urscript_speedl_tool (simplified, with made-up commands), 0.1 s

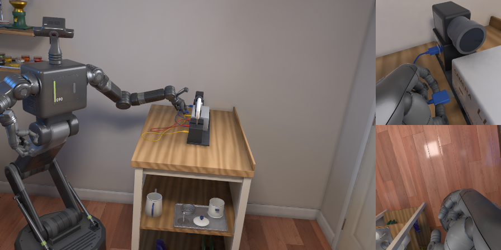R -565 656 1343, 75 49 44, -30 85 -43, 11, tips 17 29 107, 18 65 108, 6 44 74, -10 40 66, -22 39 60. L 58 765 2262, 49 87 -1, -6 3 -100, 8, tips 17 -31 107, 20 -62 108, 6 -45 63, -10 -43 56, -22 -41 51. Base. Camera 812, 3 35 94, 100 -9 0

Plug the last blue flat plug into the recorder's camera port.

right: speedl(in_tool([0.000, 0.000, 0.000, 0.00, 0.00, 0.00]), a=5)
right: rq_move(226)
right: set_thumb([0.000, 0.000, 0.000])
right: set_index([0.000, 0.000, 0.000])
right: set_middle([0.000, 0.000, 0.000])
right: set_ring([0.000, 0.000, 0.000])
right: set_little([0.000, 0.000, 0.000])
left: speedl(in_tool([0.018, -0.002, 0.011, -0.02, -0.04, 0.04]), a=5)
left: rq_move(255)
left: set_thumb([0.000, 0.000, 0.000])
left: set_index([0.000, 0.000, 0.000])
left: set_middle([0.000, 0.000, 0.000])
left: set_ring([0.000, 0.000, 0.000])
left: set_little([0.000, 0.000, 0.000])
set_base([0.000, 0.000, 0.00])
